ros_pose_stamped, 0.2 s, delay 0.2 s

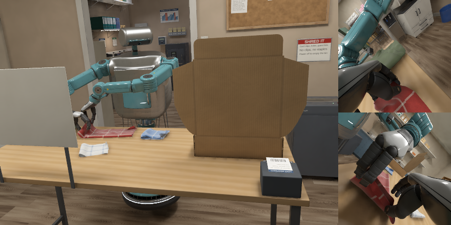R 543 -164 48, 2 41 -91, 4 91 41, 35, tips 15 22 124, 21 72 125, 4 73 125. L 447 -179 60, -1 7 -100, -11 99 7, 1, tips 16 -41 123, 21 -56 124, 4 -58 124. Base. Camera 1883 725 536, -93 -27 -27, -26 96 -7
right_pose: {position: {x: 0.5426, y: -0.1641, z: 0.0475}, orientation: {x: 0.021, y: 0.978, z: 0.207, w: 0.004}}
right_gripper: {position: 0.0355}
right_thumb: {thumb_x: 0.0149, thumb_y: 0.0219, thumb_z: 0.1243}
right_index: {index_x: 0.0211, index_y: 0.0719, index_z: 0.1249}
right_middle: {middle_x: 0.0039, middle_y: 0.0729, middle_z: 0.1253}
left_pose: {position: {x: 0.4474, y: -0.1786, z: 0.0596}, orientation: {x: 0.053, y: -0.998, z: -0.035, w: 0.004}}
left_gripper: {position: 0.0010}
left_thumb: {thumb_x: 0.0156, thumb_y: -0.0406, thumb_z: 0.1226}
left_index: {index_x: 0.0211, index_y: -0.0555, index_z: 0.1241}
left_middle: {middle_x: 0.0040, middle_y: -0.0577, middle_z: 0.1243}
base: {forward: 0.0000, left: 0.0000, turn_left: 0.000}

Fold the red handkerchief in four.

right_pose: {position: {x: 0.5432, y: -0.1663, z: 0.0464}, orientation: {x: 0.021, y: 0.978, z: 0.207, w: 0.004}}
right_gripper: {position: 0.0292}
right_thumb: {thumb_x: 0.0150, thumb_y: 0.0259, thumb_z: 0.1238}
right_index: {index_x: 0.0211, index_y: 0.0690, index_z: 0.1248}
right_middle: {middle_x: 0.0039, middle_y: 0.0697, middle_z: 0.1248}
left_gripper: {position: 0.0000}
left_thumb: {thumb_x: 0.0157, thumb_y: -0.0446, thumb_z: 0.1213}
left_index: {index_x: 0.0209, index_y: -0.0518, index_z: 0.1228}
left_middle: {middle_x: 0.0041, middle_y: -0.0560, middle_z: 0.1235}
base: {forward: -0.0001, left: 0.0000, turn_left: 0.000}
